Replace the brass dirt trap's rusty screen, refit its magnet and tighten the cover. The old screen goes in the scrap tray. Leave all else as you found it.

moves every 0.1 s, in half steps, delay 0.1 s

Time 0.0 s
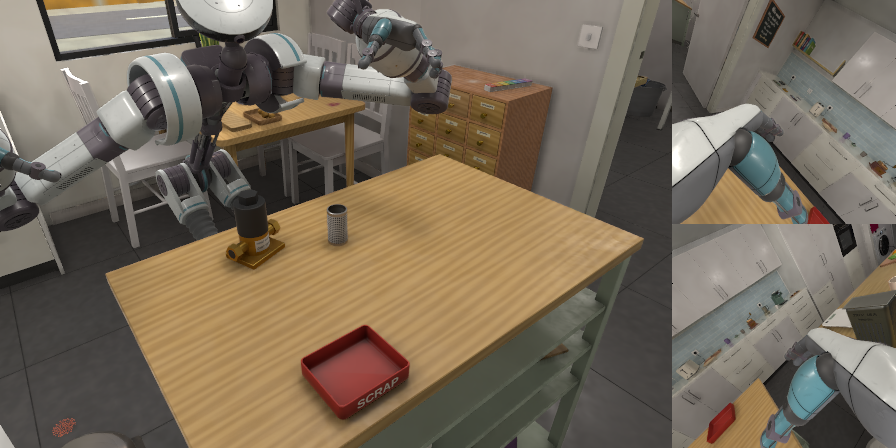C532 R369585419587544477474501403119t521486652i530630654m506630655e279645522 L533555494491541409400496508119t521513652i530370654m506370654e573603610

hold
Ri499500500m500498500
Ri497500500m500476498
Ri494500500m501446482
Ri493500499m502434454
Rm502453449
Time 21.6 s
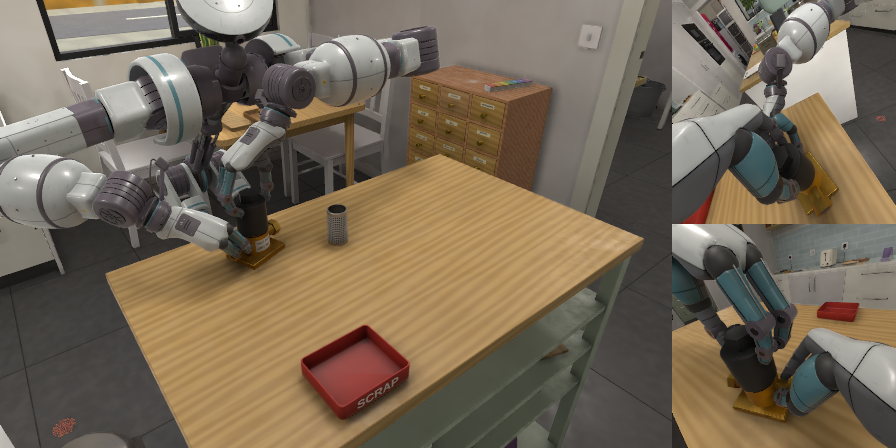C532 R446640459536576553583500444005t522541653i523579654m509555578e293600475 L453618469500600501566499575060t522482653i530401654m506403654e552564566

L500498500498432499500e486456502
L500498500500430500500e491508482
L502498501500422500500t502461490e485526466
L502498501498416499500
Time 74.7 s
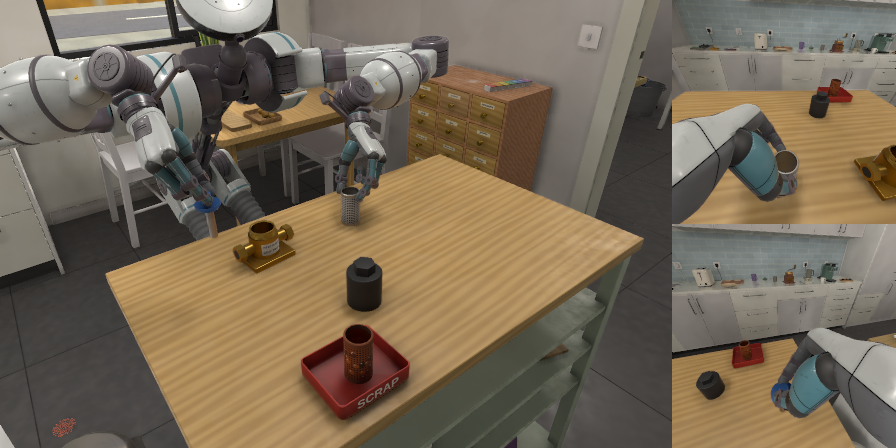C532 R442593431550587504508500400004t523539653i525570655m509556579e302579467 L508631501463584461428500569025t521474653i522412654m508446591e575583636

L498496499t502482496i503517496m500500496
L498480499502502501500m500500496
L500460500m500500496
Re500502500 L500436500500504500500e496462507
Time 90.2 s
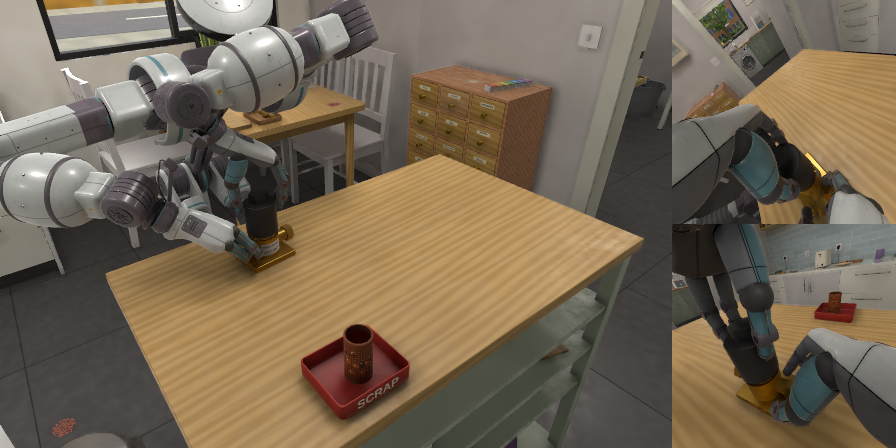C532 R450640457538577551580500440031t521523653i522593655m509554592e296596472 L459618465500600500409500459059t522483653i531403655m506405655e509543535

Rt500504500i501495500 L502502501500594500500e564510534
Rt500503500i500495500 L502502501497604501500
Rt500503500i500495500 L503502499497606501500
Rt500504500i500495500 L500502500497608501500e585510564
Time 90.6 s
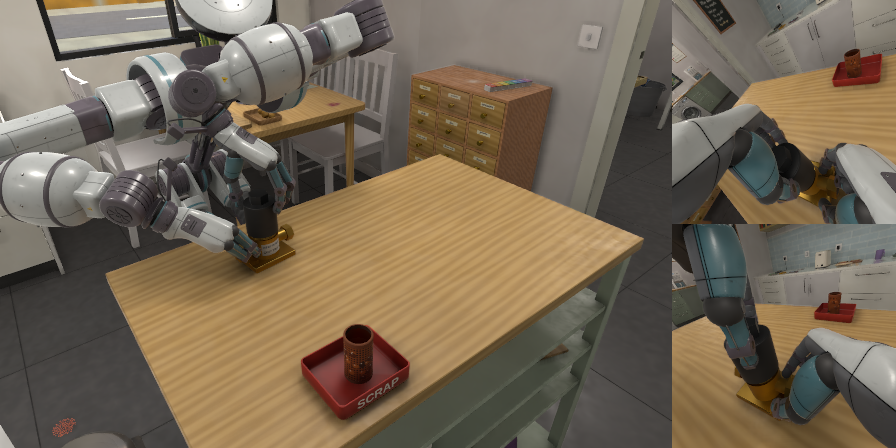C532 R450640457539577551580500440023t522527653i523586655m509554592e296596472 L459618465500600501402500521059t522483653i531403655m506405655e520544542

Ri501495500 L500502500497608501500
Rt499504500i500498500 L502500501497608501500e590536571
Rt500504500i500501500 L502500501499606502500e587544572
Rt500504500i500501500 L502500501499598502500
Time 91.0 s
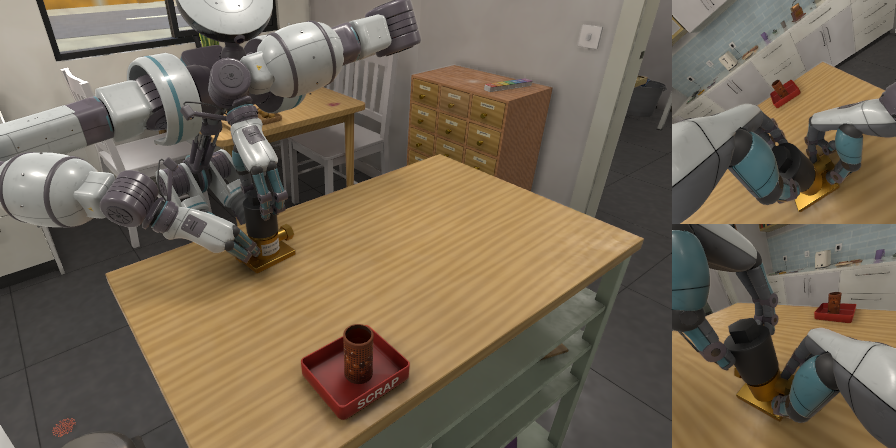C532 R450640457539577551580500440017t522531653i523583655m509554592e296596472 L459618465501600501448500585059t523483653i531403655m506405655e538548556

Rt500499500i500499500 L502500501497590501500e561552552
Rt501510498i502487497m500500499 L502500501496584503500
Rt501517495i503480494m500499496 L504500502498578504500
L504500502499574502500e526556515
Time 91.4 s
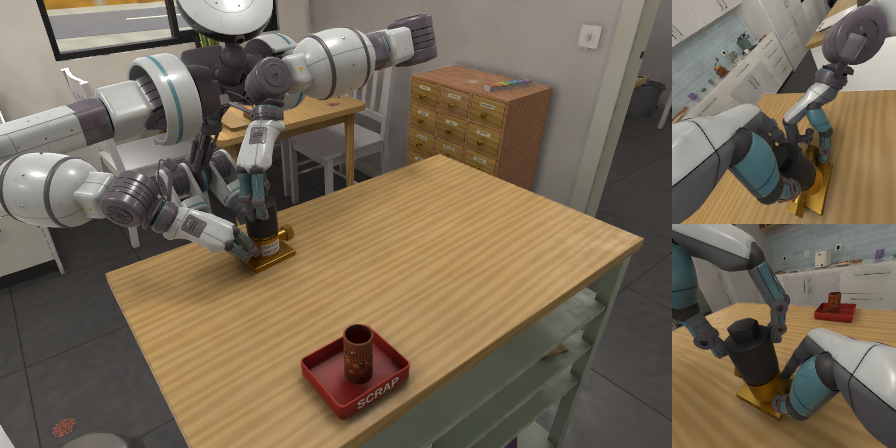C532 R450640457539577551580500440014t522534653i523582655m509555592e296596472 L459618465501600500514500599059t523483653i531402655m506405655e551559566

Rt500519495i503479494m500500496 L502500501499574502500
R498500499500500500500t500519494i504476492m500500496 L504500502499574502500
Rt500524492i505472490m500500496 L504500500499574502500
Rt500527489i505469487m500500496 L504500500499576502500e490566471
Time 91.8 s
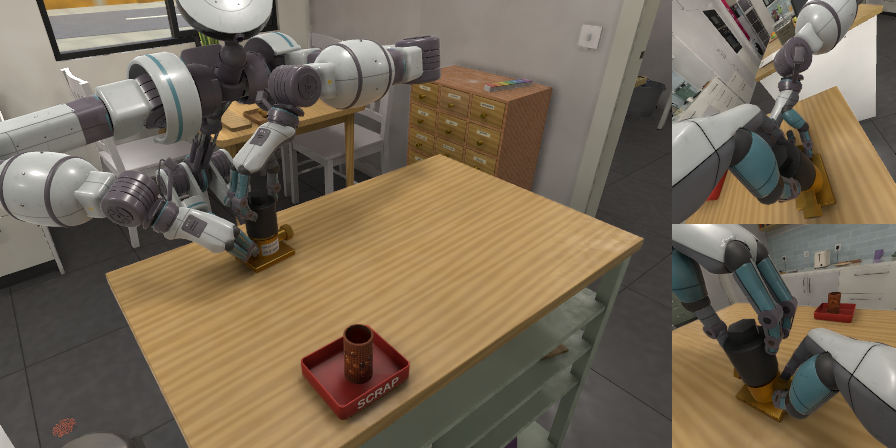C532 R450640457539577551580500440007t525539652i523579654m509554587e296595472 L459618465501600500565500576059t524482653i531402655m506405655e554572567

Rt501531488i506466485m500500496 L506500501502578501500
Ri507465485m500500496 L506500501502580501500e469542454
Rm500500497 L504500500500574500500t500460490i498530493e465520454
Rt501530487m500501497 L504500500500562500500
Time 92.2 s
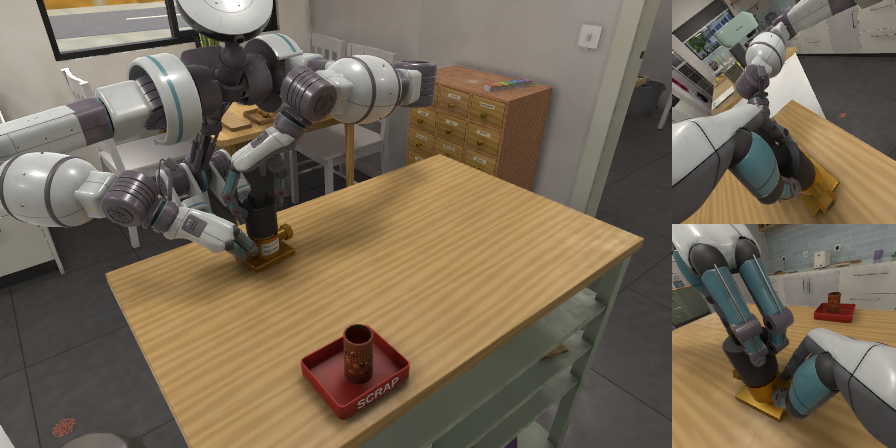C532 R450640457539577551580500440006t525540652i523579654m509554582e296596472 L458618465500600500596500528059t524482653i531401655m506404655e550584558

L504500500502536501500
Le493498492
hold
hold
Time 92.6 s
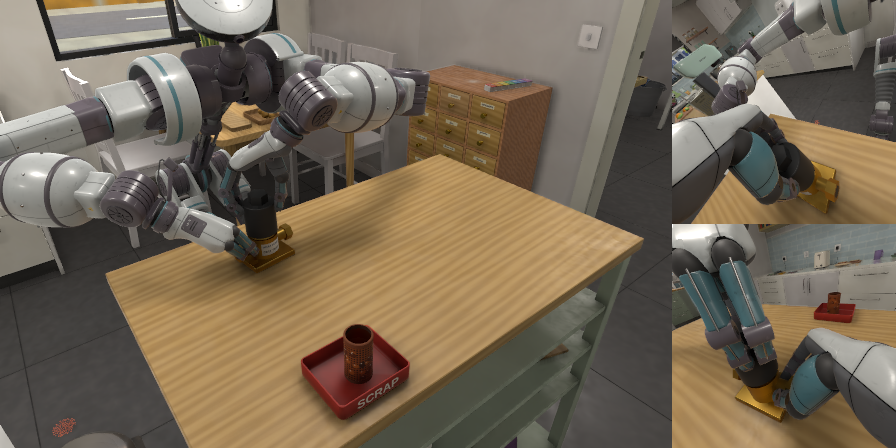C532 R450640457539577551580500440006t525540652i523579654m509555579e296596472 L458618465500600500600500499059t522481653i530401655m505404655e545586552

R497500501502496501500 L502500501
R495500502502492501500 L498500504
R495500502500490500500 L494500504
R494500504500486500500 L490500506
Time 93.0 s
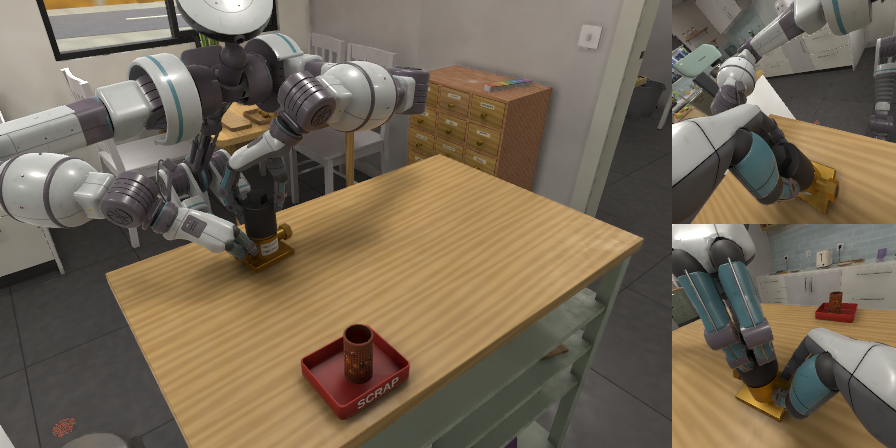C532 R449640457538576552581500442006t525541652i523579654m509555579e296596472 L458618466500600500600500500059t521482653i530401655m505404655e545585552

R492500503500484500500 L487500509
R491500505502486501500 L485500508
R491500505502488501500 L483498507
R494500504502488501500 L484498505
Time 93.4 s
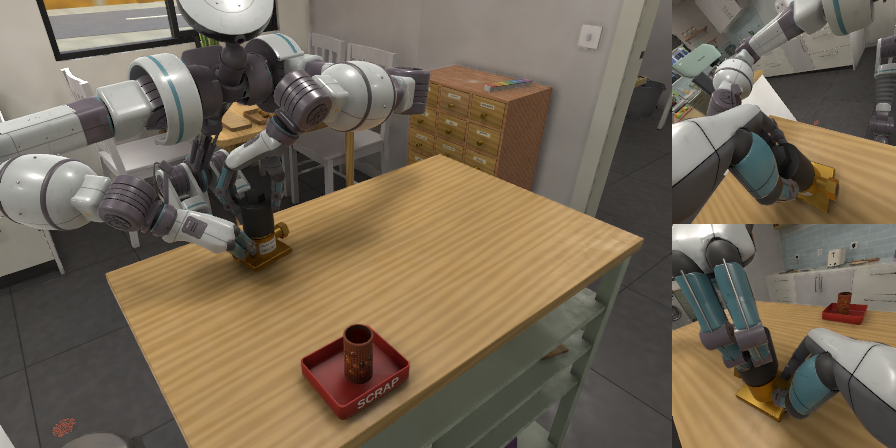C532 R448640458533577555586499449006t526540652i523579654m509555579e297595471 L456618467500600500600500500059t521482653i530402655m505404655e545585552

L489498504
hold
hold
hold
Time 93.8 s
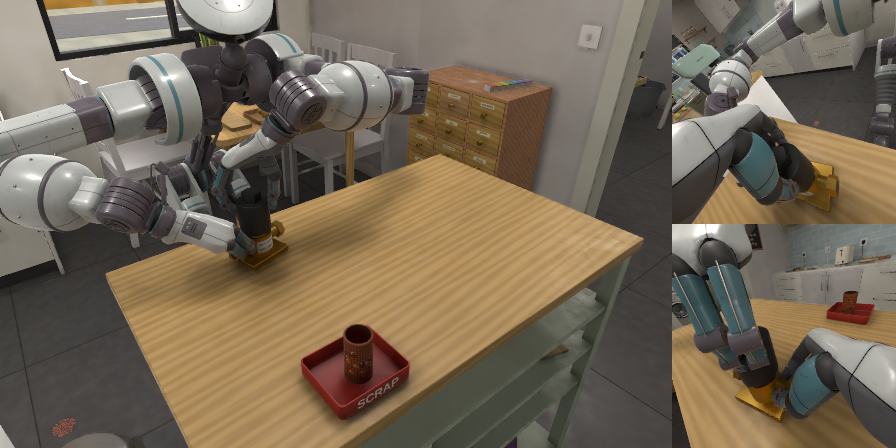C532 R447640458531576557588500452006t525540652i523579654m509555579e297594471 L454618468500600500600500500059t521483653i530403655m505405655e545585552

hold
L498500499499502502500t502469494i499522496m501512497
Lt500489499i499507499m501504499
Lt499500500i500499500m500499500
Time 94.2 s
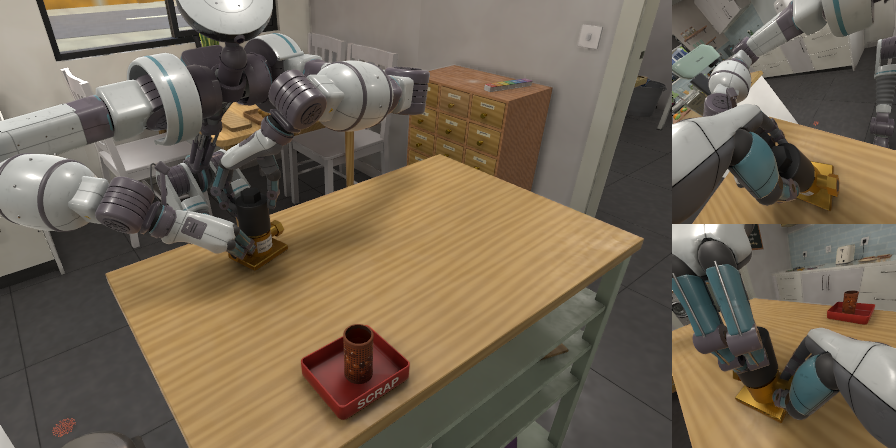C532 R447640458530576557588500453006t524540652i523579654m509555579e297594470 L454618468500600500600500499059t522483653i530402655m505405655e545585552

R500500500 Lt499500500
Lt499500500m500499500
L501500498500494500500t499500500i499500500
L501500498500472500500t499502500i500498500m500497500e518484522
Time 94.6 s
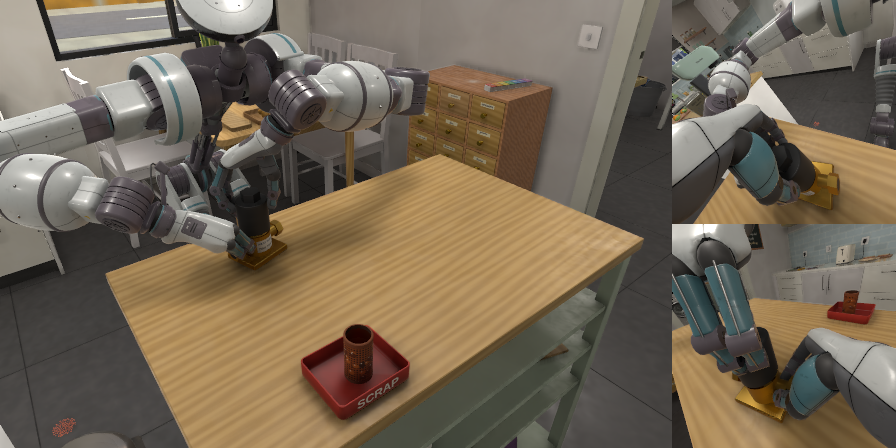C532 R447640458530576557588500453006t524540652i523578654m509555579e297594470 L454618468500600500600500499063t522485653i530400655m505403655e545586551

L501500498500448500500t499506500i500494500m500493500
L502498501500432500500t500507500i500490500m500491500e536458549
L501500503499422502500t500508500i500489500m500490500
L499498502499420502500t500508500i500490500m500490500e526428551
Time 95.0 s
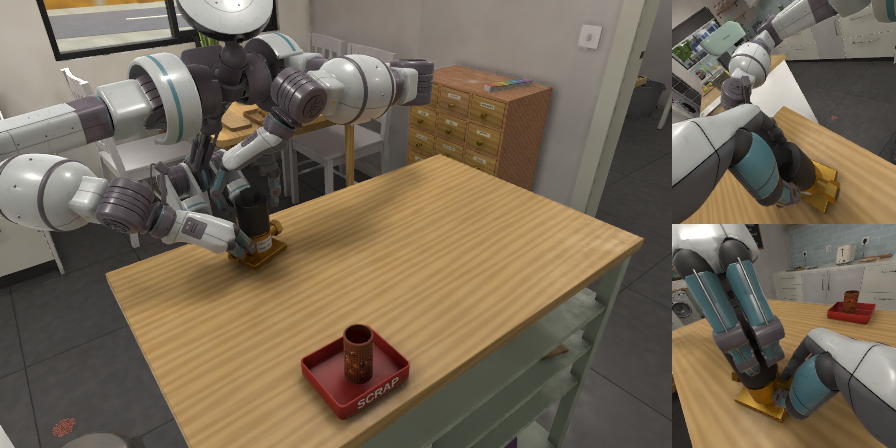C532 R447640458530576557588500453006t524540651i523578654m509555579e297594470 L454618468501600500595499532075t521490653i530394655m505396655e550580558

L499498502499426502500t500509500i500491500m500490500
L497498501499430502500i500495500
L497500501499430502500i500499500
L499500502498432499500e487448505
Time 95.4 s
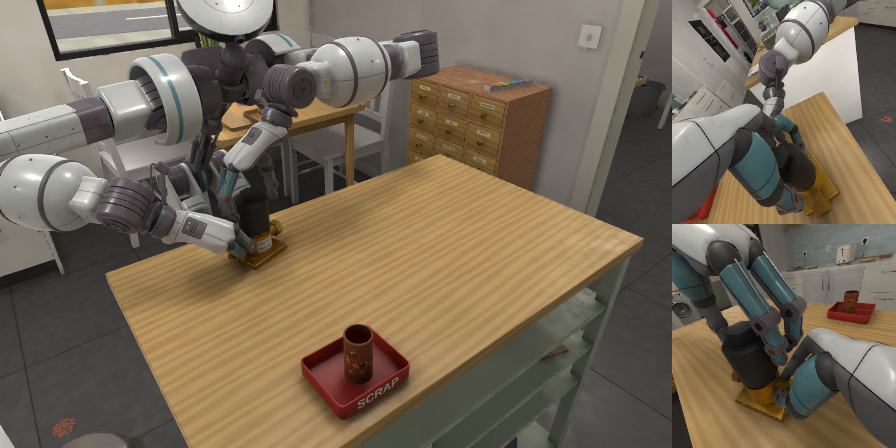C532 R447640458530576557588500453006t524540651i523579654m509555579e297594470 L454618468500600501562499578097t521500653i530382655m505384655e553564567

L499500502498432499500i500501500e489498486
L500502500500426500500e485530466
R500500500 L500502500500416500500
L498502499501410498500
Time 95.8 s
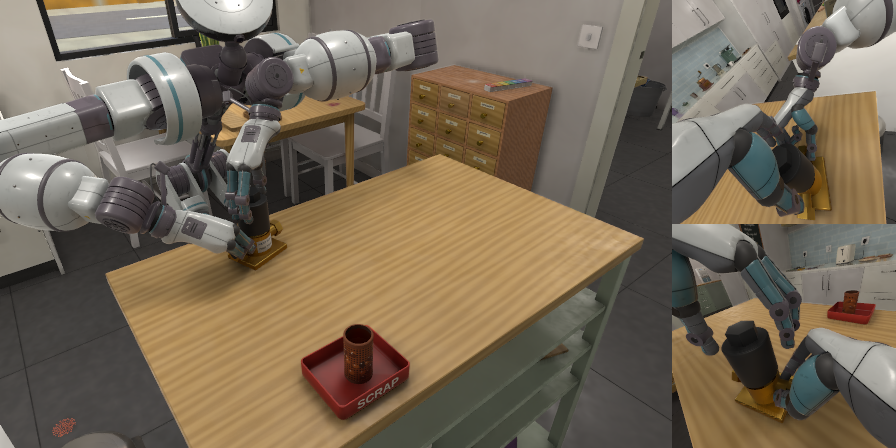C532 R447640458530576557588500453006t523540651i523579654m509555579e297593470 L454618468499600501514500599098t521502653i530383655m505384655e550561564

L496500500502404496500
L496500500502398496500e420454432
L497500501502396496500
L497500501502396496500e410476429
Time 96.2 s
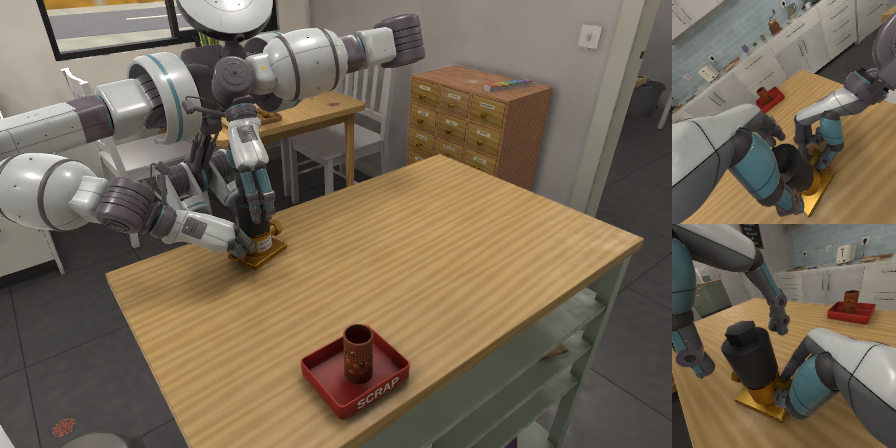C532 R447640458530576557588500453006t523540651i523579654m509555579e298593470 L454618468498600500446499584098t521502653i530383655m505384655e538554552

L498500499502396496500e407476434
L498502499502396496500e404460446
L497500501504396497500e412472452
L497498501504400497500e429494458
